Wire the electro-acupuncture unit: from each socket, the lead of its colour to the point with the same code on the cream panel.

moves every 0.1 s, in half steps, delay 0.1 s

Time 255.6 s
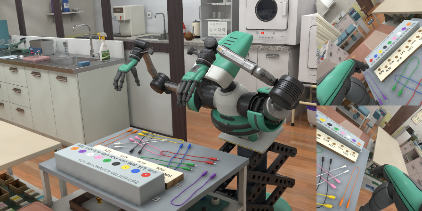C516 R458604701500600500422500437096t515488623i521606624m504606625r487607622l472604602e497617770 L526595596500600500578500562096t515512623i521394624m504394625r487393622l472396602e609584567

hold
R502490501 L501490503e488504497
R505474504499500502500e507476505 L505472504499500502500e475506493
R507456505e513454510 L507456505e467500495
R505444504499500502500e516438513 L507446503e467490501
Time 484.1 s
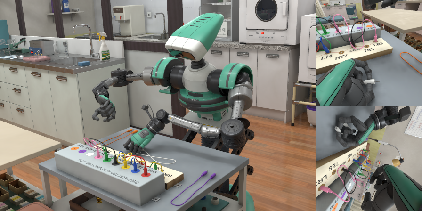C516 R430626637460543419590500455012t517527607i518566607m506543574r490540566l478539559e440606768 L461666649461584537569500572000t516464606i524445607m506457566r490460560l479460554e569635603

L499466502t502494497i496505498m500499497r500499497l500500498
L499472502l500499498
L500482500m500499499r499499499
Lm500499499r499499499
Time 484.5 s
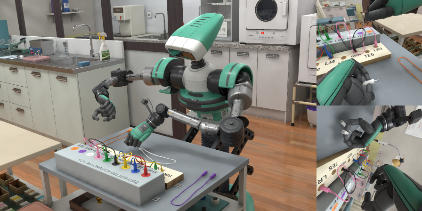C516 R430626637460543419590500455012t517527607i518566607m506543574r490540566l478539559e440606768 L460659649461584537569500572000t516465606i519444608m506456563r490459557l479459551e568633602

hold
hold
L501486498495506496500
L501470494489510491500
L500450485479518484500e474444484
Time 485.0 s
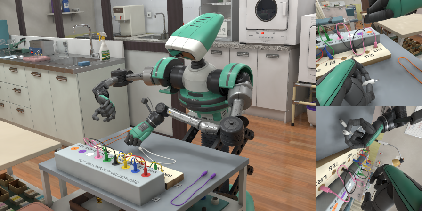C516 R430626637460543419590500455012t517527607i518566607m506543574r490540566l478539559e440606768 L461658649463585537571500571001t516465606i519444608m506455562r490458556l478459551e567632601

L501436477473526477500e469426482
L505428469467530475500i502507496r500499500
L509432465463530475500i501506496
L511442459461530479500
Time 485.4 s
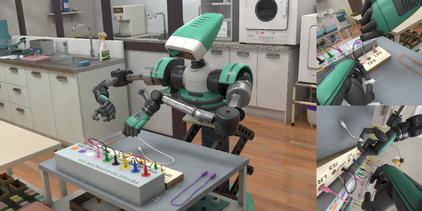C516 R430626637460543419590500455012t517527607i518566607m506543574r490540566l478539559e440606768 L462646643481595524582502557001t516465606i519444608m506455562r490458556l478459551e561618598

L512450457460530481500i501506497
L514458452460530482500i501506497
L513464449456530485500
L516474448455530487500
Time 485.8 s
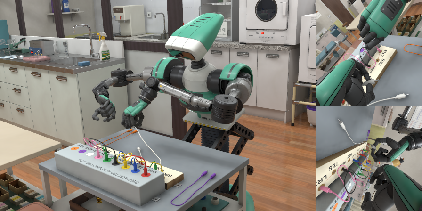C516 R430626637460543419590500455012t517527607i518566607m506543574r490540566l478539559e440606768 L465635633498600497593503537001t516465606i519444608m506455562r490457556l478459551e559606597

L517480446456530492500e524464489
L517488446455530494500
L518494444453530497500
L515502445454528500500
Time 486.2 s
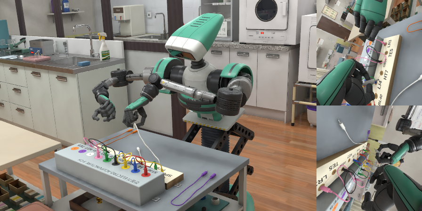C516 R430626637460543419590500455012t517527607i518566607m506543574r490540566l478539559e440606768 L468631620500593464599505514001t516465606i519444608m506455562r490457556l478459551e564598594

L515510445455528502500
L512518448454528506500
L511524450453528508500
L507530453454526511500
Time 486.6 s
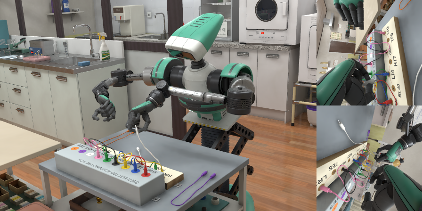C516 R430626637460543419590500456012t517527607i518566607m506543574r490540566l478539559e440606768 L471632607488575435599508490001t516465606i519444608m506455562r490457556l478459551e574598592

L504538456457526514500e550524495
L499546458461524514500i501507497
L495552461467520512500
L493552471479512508500
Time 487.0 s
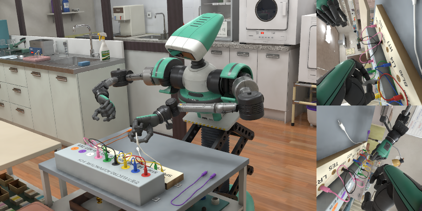C516 R430626637460543419590500455012t517527607i518566607m506543574r490540566l478539559e440606768 L470639597468550419594510469001t516465606i519444608m506455562r490457556l478459551e584604590

L491546481489506504500i501506497
L492530488
L495516496499502502500
hold
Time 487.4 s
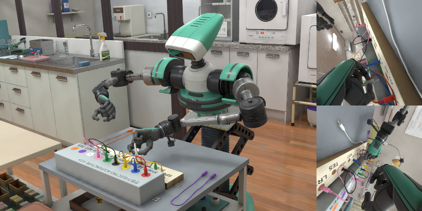C516 R430626637460543419590500455012t517527607i518566607m506543574r490540566l478539559e440606768 L468648592461540417592510462001t516465606i519444608m506455562r490457556l478459551e586610591

hold
hold
L498508499
L494514498
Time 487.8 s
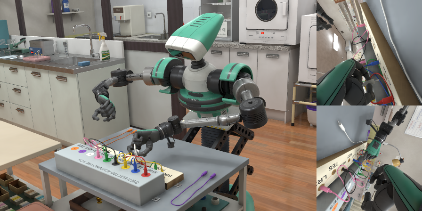C516 R430626637460543419590500455012t517527607i518566607m506543574r490540566l478539559e440606768 L468649592461540417592511462001t516465606i519444608m506455562r490457556l478459551e586611591

L494518498499500502500
L494514498
L501510503
L506506507
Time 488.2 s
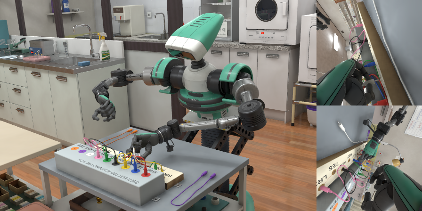C516 R430626637460543419590500455012t517527607i518566607m506543574r490540566l478539559e440606768 L467652591460539417592512462001t516465606i519444608m506455562r490457556l478459551e585613591

L510504511e503496499
L514500513
L515498515
L516500513
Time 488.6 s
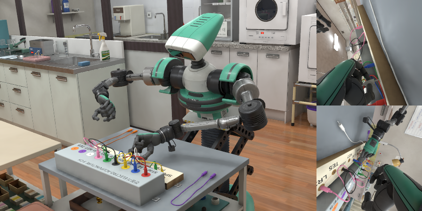C516 R430626637460543419590500455012t517527607i518566607m506543574r490540566l478539559e440606768 L470653594460539417592512461001t516465606i519444608m506455562r490457556l478459551e586613591

hold
L502498501
L492498494
L485496489
